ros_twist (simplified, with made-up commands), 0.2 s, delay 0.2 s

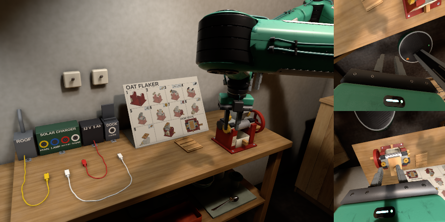R 517 -63 1145, -1 0 -100, 34 94 0, 38. L 478 190 1061, 1 -1 -100, -77 -64 -1, 29. Base. Camera 156 927 1447, 60 -70 -40, -75 -66 3

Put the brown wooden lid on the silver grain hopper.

right_twist: {linear: {x: -0.027, y: -0.007, z: 0.005}, angular: {x: 0.00, y: 0.00, z: 0.00}}
right_gripper: {position: 0.038}
left_twist: {linear: {x: 0.002, y: 0.000, z: -0.001}, angular: {x: 0.00, y: 0.00, z: 0.00}}
left_gripper: {position: 0.029}
cmd_vel: {linear: {x: 0.000, y: 0.000}, angular: {z: 0.00}}
